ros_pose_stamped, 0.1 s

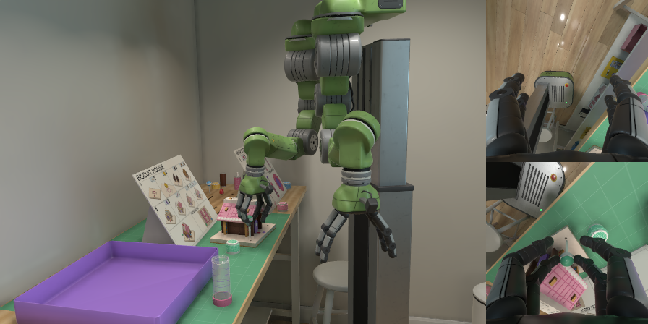R 307 27 98, 7 -11 -99, 86 51 0, 40, tips 18 -28 147, 18 28 147, -18 18 149, -18 -19 149. L 132 494 156, 0 0 -100, 100 1 0, 126, tips 18 74 147, 18 -74 147, -18 -74 147, -18 74 147. Base. Camera 428 1319 496, -7 -98 -16, -100 8 -3
right_pose: {position: {x: 0.3068, y: 0.0270, z: 0.0975}, orientation: {x: 0.492, y: 0.868, z: -0.031, w: 0.056}}
right_gripper: {position: 0.0396}
right_thumb: {thumb_x: 0.0184, thumb_y: -0.0278, thumb_z: 0.1469}
right_index: {index_x: 0.0184, index_y: 0.0278, index_z: 0.1467}
right_middle: {middle_x: -0.0184, middle_y: 0.0182, middle_z: 0.1495}
right_ring: {ring_x: -0.0184, ring_y: -0.0193, ring_z: 0.1495}
left_pose: {position: {x: 0.1323, y: 0.4938, z: 0.1560}, orientation: {x: 0.704, y: 0.710, z: -0.001, w: 0.002}}
left_gripper: {position: 0.1261}
left_thumb: {thumb_x: 0.0184, thumb_y: 0.0740, thumb_z: 0.1466}
left_index: {index_x: 0.0184, index_y: -0.0741, index_z: 0.1465}
left_middle: {middle_x: -0.0184, middle_y: -0.0741, middle_z: 0.1465}
left_ring: {ring_x: -0.0184, ring_y: 0.0741, ring_z: 0.1465}
base: {forward: 0.0000, left: 0.0000, turn_left: 0.000}

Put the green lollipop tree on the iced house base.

right_pose: {position: {x: 0.3054, y: 0.0264, z: 0.0916}, orientation: {x: 0.492, y: 0.868, z: -0.031, w: 0.056}}
right_gripper: {position: 0.0401}
right_index: {index_x: 0.0184, index_y: 0.0285, index_z: 0.1469}
right_middle: {middle_x: -0.0184, middle_y: 0.0067, middle_z: 0.1461}
right_ring: {ring_x: -0.0184, ring_y: -0.0078, ring_z: 0.1461}
left_pose: {position: {x: 0.1321, y: 0.4937, z: 0.1561}, orientation: {x: 0.704, y: 0.710, z: -0.001, w: 0.002}}
